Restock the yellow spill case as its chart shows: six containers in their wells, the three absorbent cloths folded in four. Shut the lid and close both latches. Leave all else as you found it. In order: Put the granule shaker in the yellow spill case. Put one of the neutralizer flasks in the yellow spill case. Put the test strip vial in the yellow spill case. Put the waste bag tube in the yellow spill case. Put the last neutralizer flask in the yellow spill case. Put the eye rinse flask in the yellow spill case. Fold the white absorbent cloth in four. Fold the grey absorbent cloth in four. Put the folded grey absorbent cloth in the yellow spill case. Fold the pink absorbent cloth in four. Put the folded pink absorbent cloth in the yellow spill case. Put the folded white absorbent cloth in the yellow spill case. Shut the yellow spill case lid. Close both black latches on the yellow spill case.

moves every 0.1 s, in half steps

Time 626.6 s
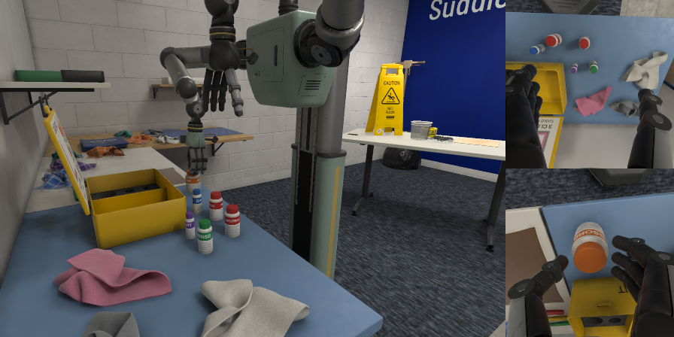C516 R441580526492600495551500414057t500462645i523537646m500537646r477537646e412473584 L482513428500600500549500413126t500576645i523426647m500426647r477426647e539427385

hold
Rt500502500i500498500m500498500r500498500
Rt500505499i500495500m500495500r500495500
Rt500505499
Rt500505500i500495500m500495500r500495500
Rt500504500i500495500m500495500r500495500
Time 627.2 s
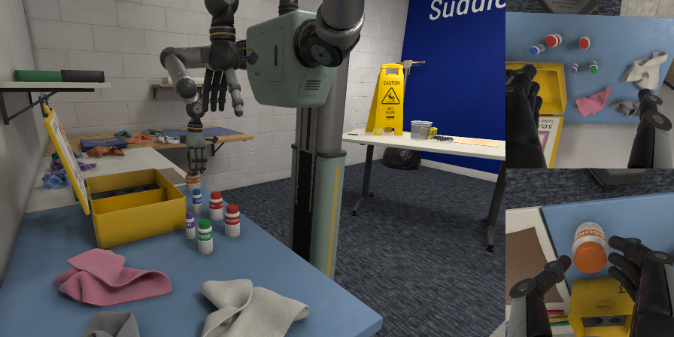C516 R441580527492600495551500414047t500467645i523531646m500531646r477531646e412473584 L482513428500600500549500413126t500576645i523426647m500426647r477426647e539427385

Rt500504500i500495500m500495500r500495500
Rt500504500i500495500m500495500r500495500
Rt500504500i500495500m500501500r500495500
Rt500504500i500495500m500501500r500495500
Rt500499500i500495500r500495500
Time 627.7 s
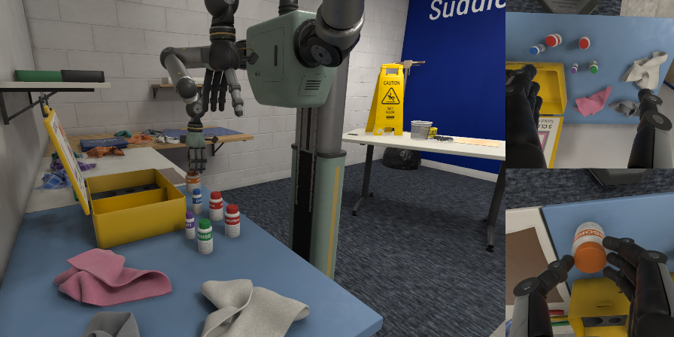C516 R441580527492600495551500414041t500471645i523524646m500530647r477524646e412473584 L482513428500600500549500413126t500576645i523426647m500426647r477426647e539427385

Ri500496500r500496500
Ri500496500r500496500
Ri500496500r500501500
Ri500496500r500501500
Ri500496500
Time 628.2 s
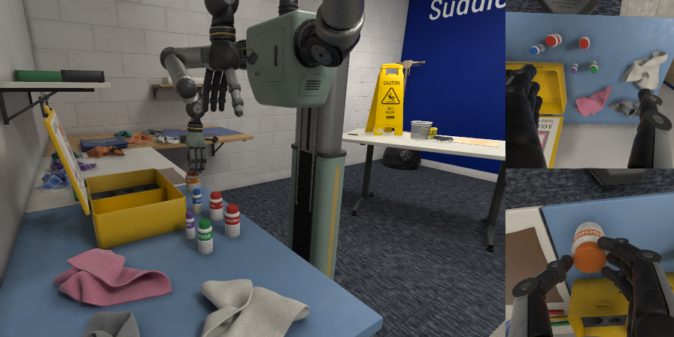C516 R441580526492600495551500414043t500469645i523518646m500530647r477523647e412473584 L482513428500600500549500413126t500576645i523426647m500426647r477426647e539427385

Ri500496500
Ri500496500
Ri500496500
Ri500496500
Ri500495500
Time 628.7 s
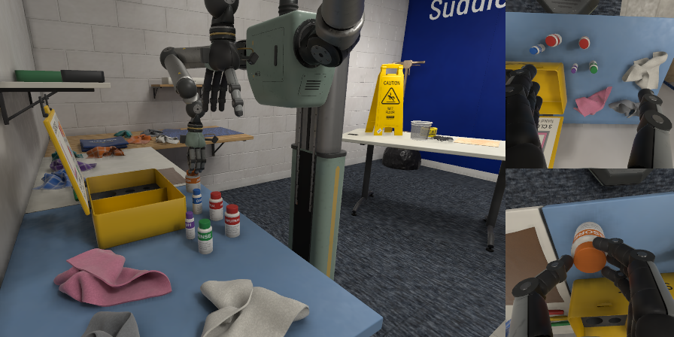C516 R441580527492600495551500414043t500469645i523512646m500530647r477523647e412473584 L482513428500600500549500413126t500576645i523426647m500426647r477426647e539427385

Ri500495500
Ri500495500
Ri500495500
Ri500498500
Rt500504499i500499499m500498499r500498499
Rt500507499i500498499m500496500r500497500
Rt500506499m500497500r500497500
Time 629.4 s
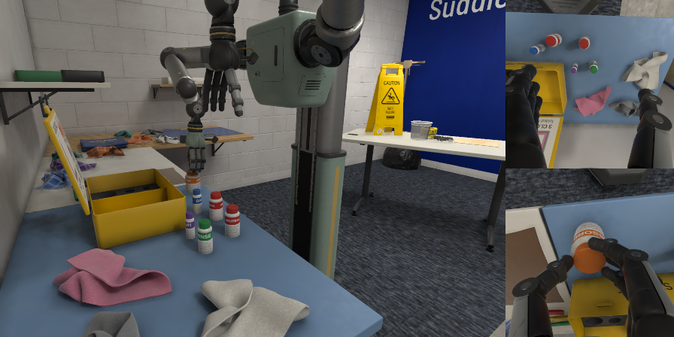C516 R441580527492600495551500414040t500471644i523507646m500528646r477522646e412473584 L482513428500600500549500413126t500576645i523426647m500426647r477426647e539427385

Rt500506499i500498499r500497499
Rt500506499i500497499m500497500r500496499
Rt500508498m500496499
Rt500504499i500499499m500497499r500498499
Rt500502500m500498500r500499500
Rt500501500i500501500m500499500
Rt500499500m500501500r500501500
hold
Rt500499500i500501500m500501500r500501500
Rt500499500i500502500m500502500r500502500
Rt500497500i500504500m500504500r500504500
Rt500492500i500511501m500507500r500509500
Rt500490500i500517501m500508500r500511500
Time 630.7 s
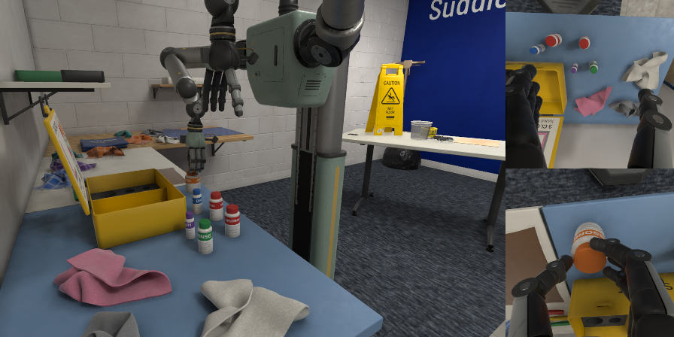C516 R441580527492600495551500414048t500467645i523511646m500533647r477526646e412473584 L482513428500600500549500413126t500576645i523426647m500426647r477426647e539427385

Rt500493500i500517501m500505500
Rt500497500i500515500m500502500
Rt500501500i500512500m500499500
Ri500508500m500498500
Rt500502500
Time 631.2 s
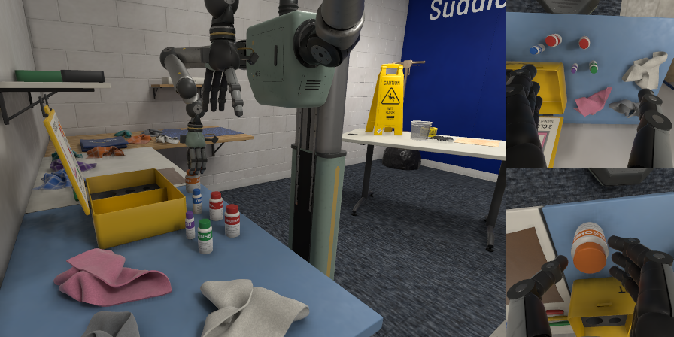C516 R441580527492600495551500414057t500462645i523532647m500536647r477534646e412473584 L482513428500600500549500413126t500576645i523426647m500426647r477426647e539427385

Rt500502500m500498500
hold
hold
R500504500500502498500
R498508499
R498510499
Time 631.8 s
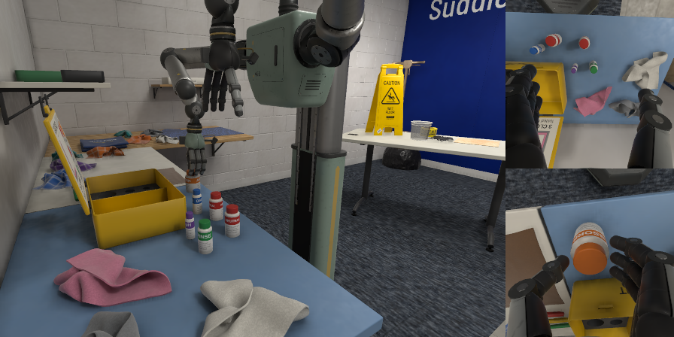C516 R440582526493600495550500414054t500463645i523534647m500535647r477534646e412474585 L482513428500600500549500413126t500576645i523426647m500426647r477426647e539427385

R498510499
hold
hold
hold
Rt500503500i500496500m500496500r500497500
Rt500505500i500495500m500495500r500495500
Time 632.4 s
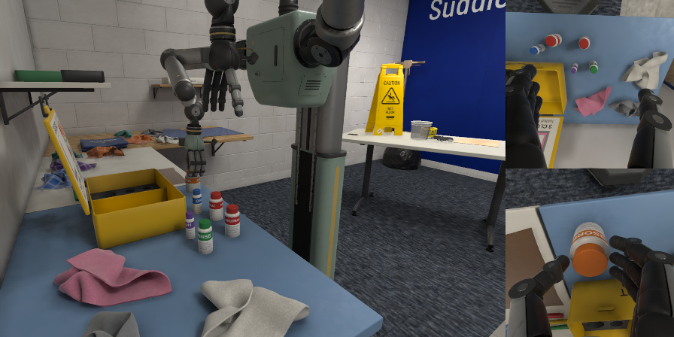C516 R440583526493600495550499414051t500464645i523532647m500533647r477533646e412474585 L482513428500600500549500413126t500576645i523426647m500426647r477426647e539427385

Rt500505500i500495500m500495500
Rt500505500i500495500m500495500r500495500
Rt500505500i500495500m500495500r500495500
Rt500505500i500495500m500499500r500495500
Rt500499500i500495500r500495500
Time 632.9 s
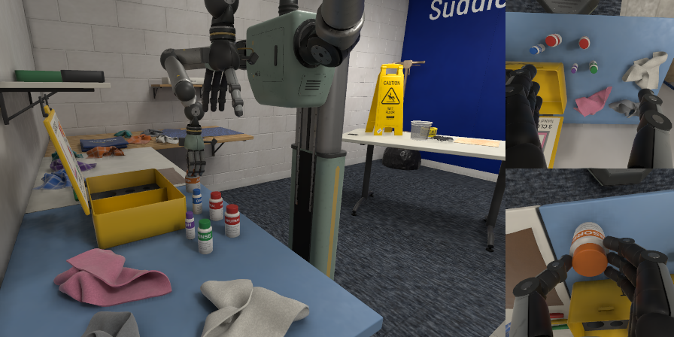C516 R440583526493600495550500414042t500470645i523525647m500530647r477526646e412474585 L482513428500600500549500413126t500576645i523426647m500426647r477426647e539427385

Rt500499500i500495500r500496500
R502500500i500495500r500496500
Ri500495500r500496500
Ri500495500r500496500
Ri500494500r500496500
Ri500494500r500496501
Ri500493499r500495500
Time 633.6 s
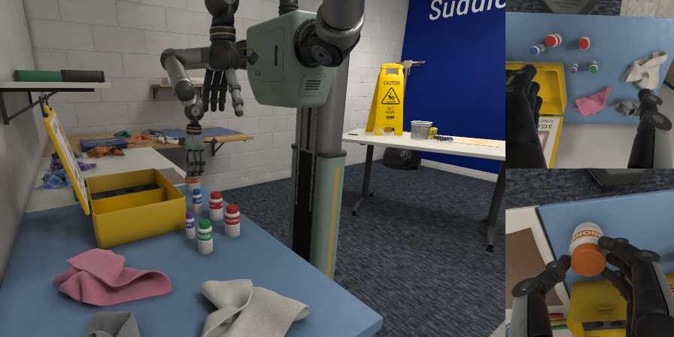C516 R440583526493600495550499414045t500467645i523519648m500529647r477519647e412474585 L482513428500600500549500413126t500576645i523426647m500426647r477426647e539427385

Ri500492499r500501500
Ri500492499
Rt500501500
Ri500491499
hold
Ri500491499
Rt500501499i500490498
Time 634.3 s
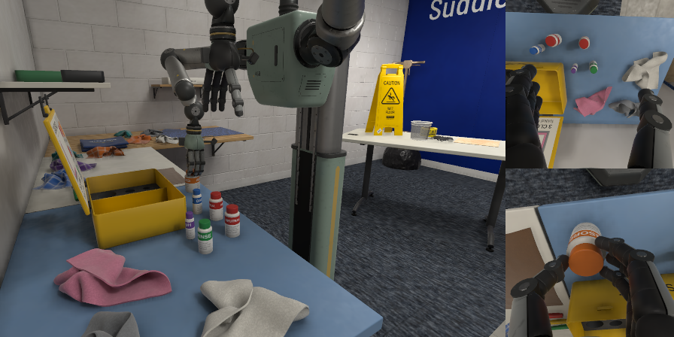C516 R440582526493600495550499414047t500465646i523515649m500529647r477520647e412474585 L482513428500600500549500413126t500576645i523426647m500426647r477426647e539427385

Ri500490498
R501502504502500501500i500492498r500499500
Rt500507499i500493497m500497499r500497499
Rt500513498i500492496m500494499r500494498
Rt500516497i500491496m500493499r500493498
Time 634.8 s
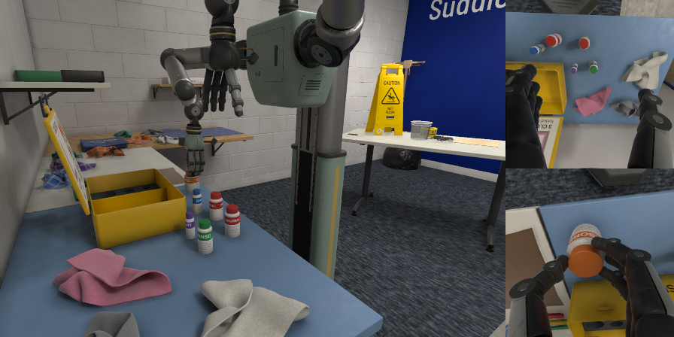C516 R440582526493600496550500414044t500465645i523511647m500527646r477517646e412474584 L482513428500600500549500413126t500576645i523426647m500426647r477426647e539427385

R500502500m500495499
Rt500514497i500491497m500496499r500493498
Ri500492498
Ri500493498
hold
R500496500i500496499m500496499
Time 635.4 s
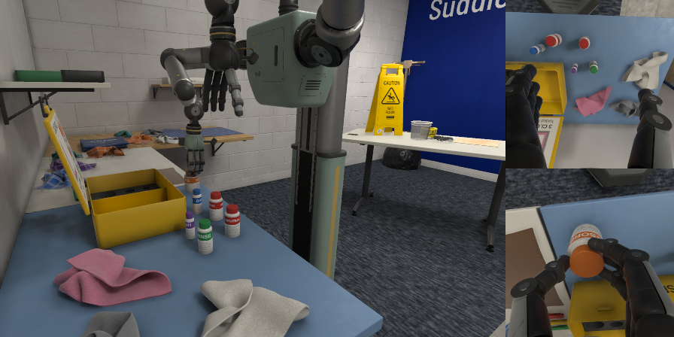C516 R440582526493600496551500414040t500467645i523507646m500525646r477517646e412474584 L482513428500600500549500413126t500576645i523426647m500426647r477426647e539427385

R498486499
R497470497499500502500t500511497i500498500
R495452497t500509498i500499500m500497499r500494498
R492440494m500496499
R485432489500498502500t500511498i500498499m500495499r500493498e502448500
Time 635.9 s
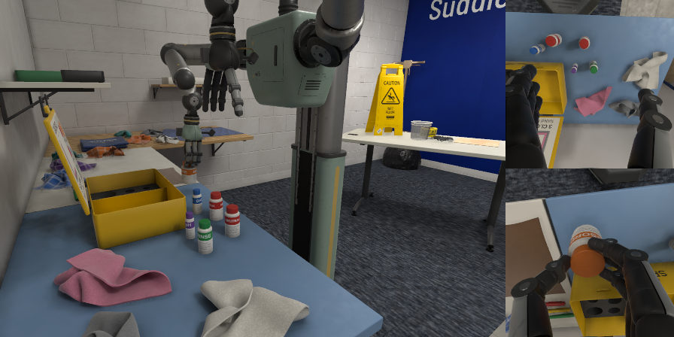C516 R438572525492600495551500414041t500467645i523507646m500526646r477518646e412468586 L482513429500600500549500413126t500576645i523426647m500426647r477426647e539427385

R478432485t500512497i500497499m500494499r500492497
R471432482r500491497
R464436480
R462440476t500512497m500494498
R457446473
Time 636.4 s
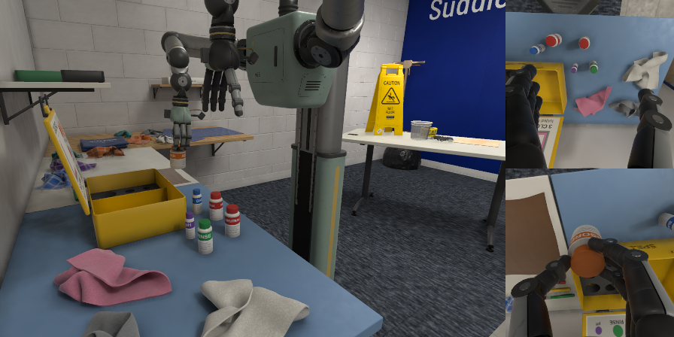C516 R428555519492600495551500414040t500468645i523507646m500525646r477518646e414457587 L482513429500600500549500413126t500576645i523426647m500426647r477426647e540427385

R450454471
R445466468
R442478464e496484476
R438488463e495488468
R438496463e492496467
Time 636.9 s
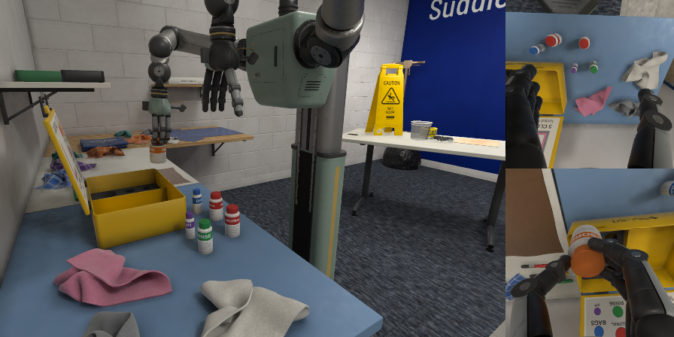C516 R412548510492600496551500414040t500468645i523507646m500525646r477518646e413452582 L482513428500600500549500413126t500576645i523426647m500426647r477426647e540427385

R438498463e492500465
R438500463e492502465
R438498463e493502461
R438498463e493502454
R438498463e494504456
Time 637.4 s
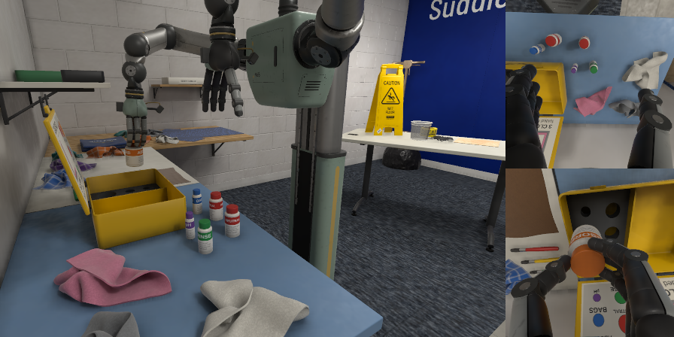C516 R394549499492600496551500414040t500468645i523507646m500525646r477518646e411452572 L482513428500600500549500413126t500576645i523426647m500426647r477426647e540427385

R438498463e495504452
R438500463e496504449
R438500463e497506445
R440510465e499510443
R448524469
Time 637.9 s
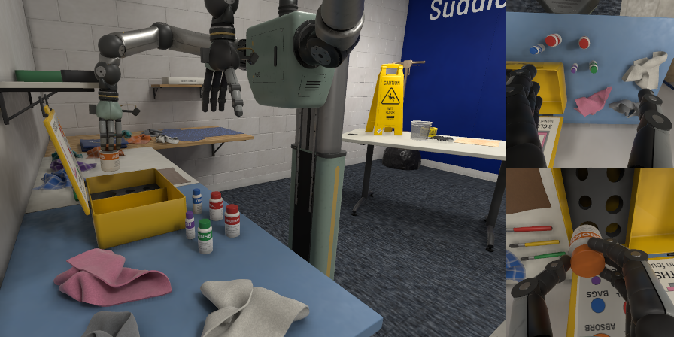C516 R377551489492600496551500414040t500468645i523507646m500525646r477518646e411453558 L482513428500600500549500413126t500576645i523426647m500426647r477426647e540427385

R462540478
R481548490
R496544499i500498499
R500534502
R503520503
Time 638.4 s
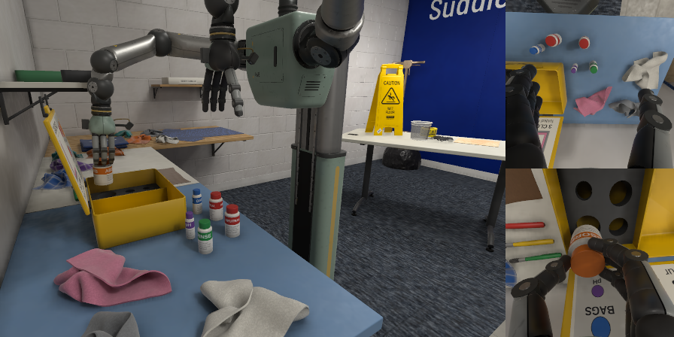C516 R373562487492600496551501414040t500468645i523507646m500525646r477518646e410461551 L482513428500600500549500413126t500576645i523426647m500426647r477426647e540427385

R502508501498500500500
hold
hold
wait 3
R501496504i500499500m500493498
hold
